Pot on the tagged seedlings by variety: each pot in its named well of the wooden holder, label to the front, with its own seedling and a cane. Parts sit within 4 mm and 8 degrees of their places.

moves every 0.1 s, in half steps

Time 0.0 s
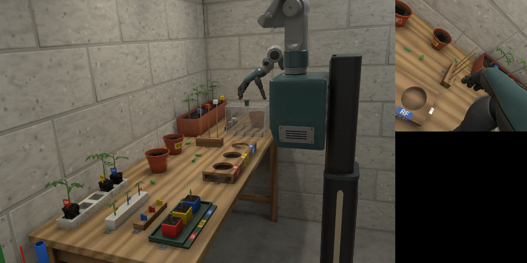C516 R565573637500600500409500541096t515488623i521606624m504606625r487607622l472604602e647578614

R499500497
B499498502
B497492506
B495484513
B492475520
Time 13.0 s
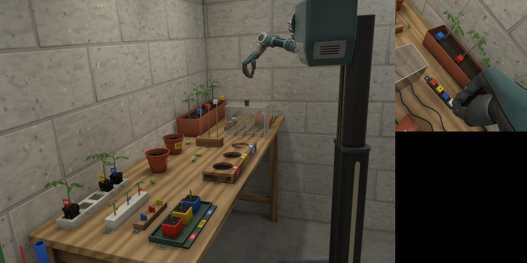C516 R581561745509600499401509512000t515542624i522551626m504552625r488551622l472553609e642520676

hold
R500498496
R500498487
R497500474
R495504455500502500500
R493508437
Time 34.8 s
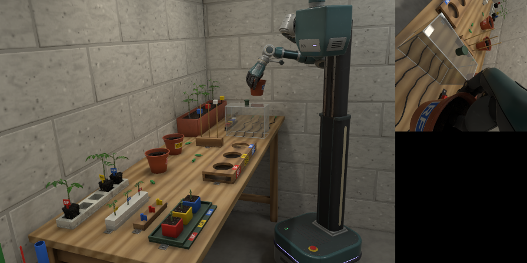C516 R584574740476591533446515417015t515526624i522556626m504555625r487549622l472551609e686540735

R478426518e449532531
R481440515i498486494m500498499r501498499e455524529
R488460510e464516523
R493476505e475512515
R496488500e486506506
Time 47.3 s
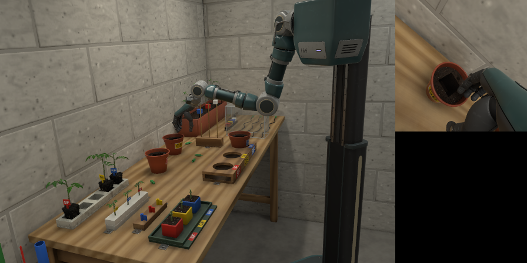C516 R480609642508600505408506540052t515513624i521580626m504581626r488581621l472583609e579575608

R452498521492534503500
R449498522493534501500
R447498523493534501500
R445498522495534502500
R446498520495530502500
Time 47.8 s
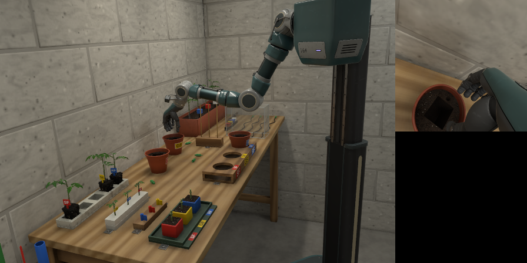C516 R465609647507600496425508566052t515513624i521580626m504581626r488581621l472583609e560569605

R459498516495522502500
R475498510497514501500
R491498505
R500496500
hold
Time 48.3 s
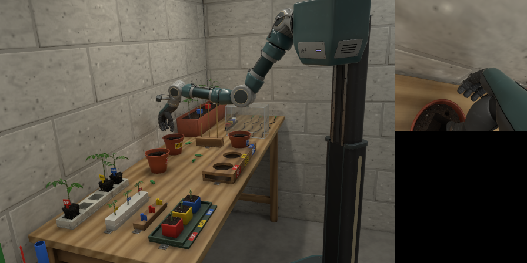C516 R460609650506600493431509572052t515513624i521580626m504581626r488581621l472583609e552564605

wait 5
R504498500
hold
hold
hold
R504506497
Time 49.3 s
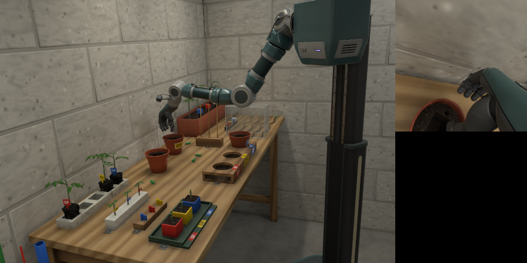C516 R460609650506600493431509572052t515513624i521580626m504581626r488581621l472583609e552565605

R504518495500502500500
R506536496
R505548498502502501500
R504552500
R503550499
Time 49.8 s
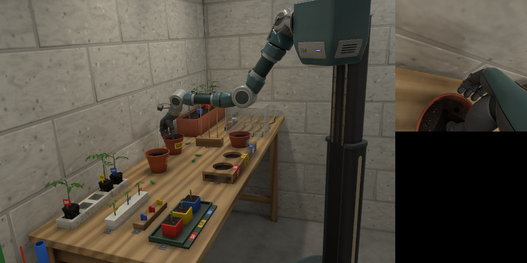C516 R460621649506600494432509573052t515513624i521580626m504581626r488581621l472583609e553565605

R503538499
R504524497
R504510497
hold
R503498499
hold
Rt500503500i500497500m500497500r500498500l500496500
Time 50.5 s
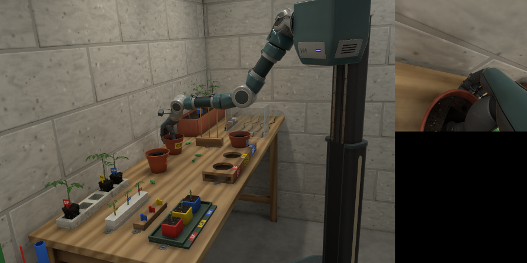C516 R460626649506600494432509573052t515513624i521580626m504581626r488581621l472583609e553565606

Rt500505500i500494500m500494500r500495500l500494500
Rt500505500l500494500
Rt500505500i500493500m500494500r500495500l500494500
Rt500504500i500493500m500494500r500495500l500494500
Rt500504500i500493500m500494500l500494500
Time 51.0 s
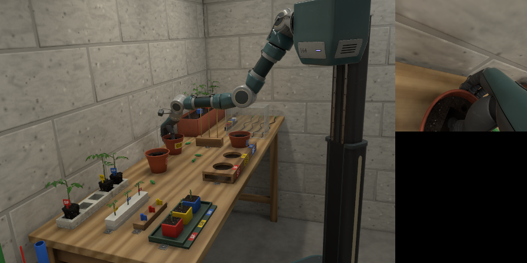C516 R460626649506600494432509573037t515520624i521571626m504572626r488574621l472574609e553565606

Rt500504500i500493500m500494500r500496500l500494500
Rt500504500i500493500m500494500r500496500l500495500
Rt500505500i500493500m500494500r500496500l500495500
Rt500505500i500492500m500494500r500496500l500495500
Rt499500500i500492500m500494500r500496500l500495500
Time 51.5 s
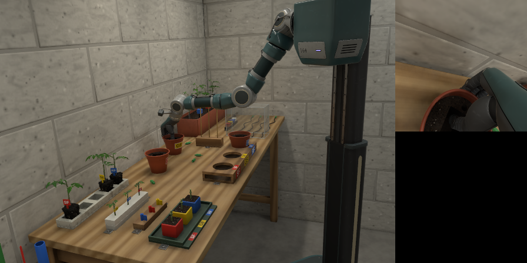C516 R460626649506600494432509573021t515525625i521560626m504563626r488567621l472565609e553565606

Rt500499500i500492499m500494500r500496500l500495500
Ri500498499m500494500r500496500l500495500
Rm500494500r500496500l500495500
Rm500494499r500496500l500495500
Rt500508499i500494499m500499499r500492500l500492500
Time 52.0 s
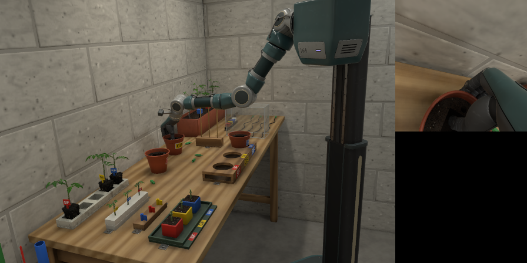C516 R460626649506600494432509573019t515522625i521557626m504555626r488561621l472557609e553565606

Rt501516497i500491498m500498498r500488500
Rt501522494i499489496m500496497
R503496499
R503490499m501494497r500498499
R504478497i499488495r500498499
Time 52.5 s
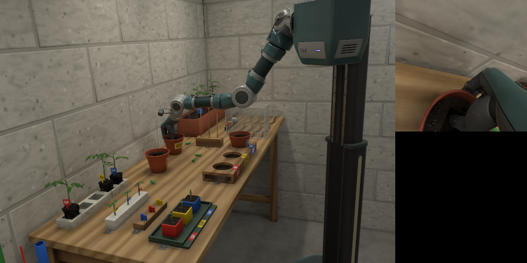C516 R460625649506600494432509573016t515525624i521556626m504556626r487550622l472551609e553565606

R512462495t502518495
R523452489
R545452477
R563458466
R577464460e574534499
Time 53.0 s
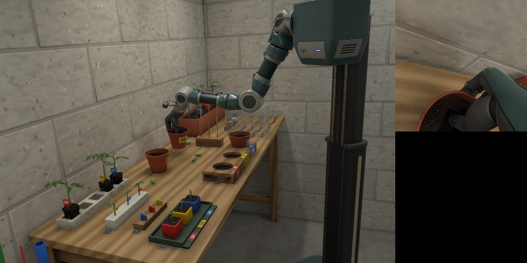C516 R469615645506600494432508573016t516525625i520556626m504555625r487549621l472551609e562571601

R581466457e586528529
R572472462t500519495m500495498e579518543
R558478468498498499500e558510533
R538484476e535506519
R523490485e519502516
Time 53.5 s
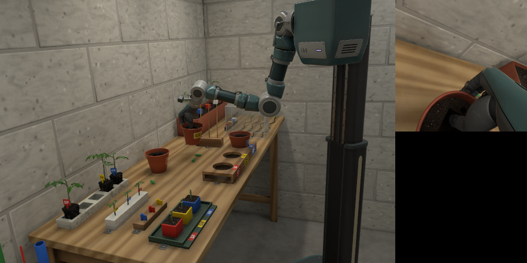C516 R486608636505600494432508573016t515525625i520555626m504555625r487549621l472551609e581576607

R511494492e507498512
hold
hold
hold
B501502499
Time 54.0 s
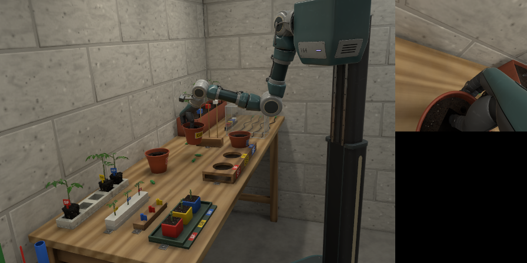C516 R487608635506600494432508573016t515525625i520555626m504555625r487549621l472551609e582576608

B505507496
B512516493
B519525489
B525533486
B530540482
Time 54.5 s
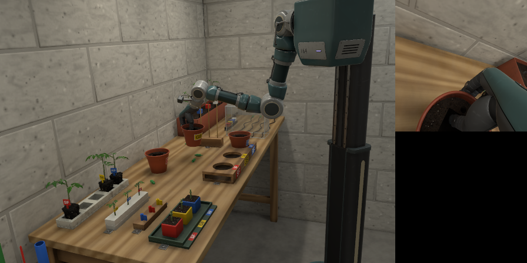C516 R486608626505600493435508575016t515525625i520555626m504555625r487549621l472551609e581576598

B534545480
B538549477
R502498501 B540551476
B541553475
B540553476
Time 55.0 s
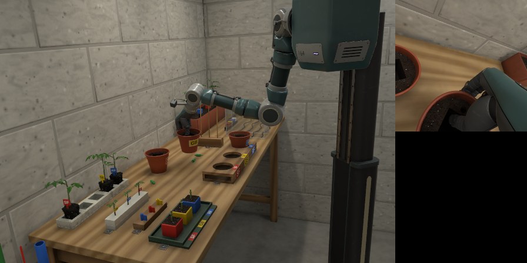C516 R482608605505600493442508581016t515525625i520555626m504555625r487549621l472551609e574576569

B540552476
B538549477
Rt499519495m500496498 B535545479
B531540482
B526534484
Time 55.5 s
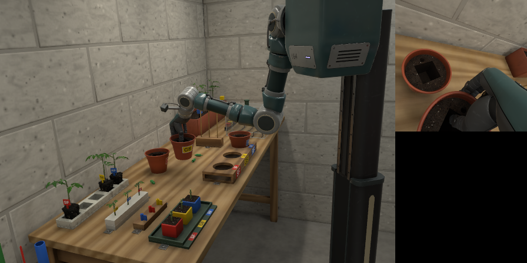C516 R477608586504600493448508585016t514525625i520555626m504556625r487550621l472551609e566576543

B520527487
B514520491
B508511495
hold
R503498499498500499500
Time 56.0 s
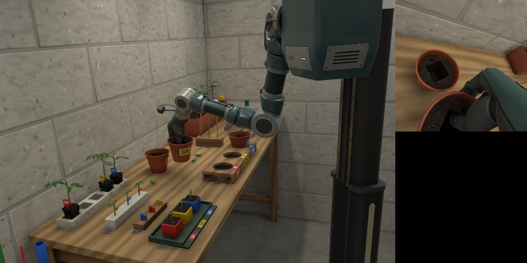C516 R475608581504600493450508586016t514525625i520555626m504556625r487550621l472551609e563576533

hold
hold
hold
hold
hold
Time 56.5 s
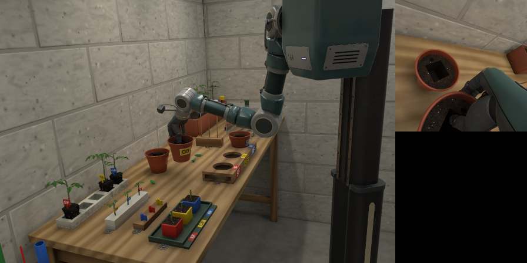C516 R475608581505600492450509586016t514525625i520555626m504556625r487550621l472551609e562576534

hold
hold
R511496501500498500500
R522494504500494500500
R539492510498488499500
